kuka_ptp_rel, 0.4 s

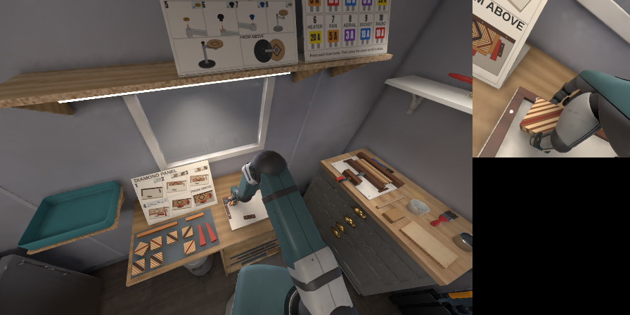R joints -33 58 106 -19 13, 510 317 76, -10 10 -99, 92 38 -5, 33, tips 15 14 125, 15 80 125, 6 45 63. Torso joints 838. Base. Camera 20 191 942, 69 15 -70, 21 -98 0

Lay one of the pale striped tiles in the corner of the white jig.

PTP_REL {A1 -0.13, A2 1.04, A3 -0.96, A4 0.31, A5 -0.57}
GRIP(17.6)
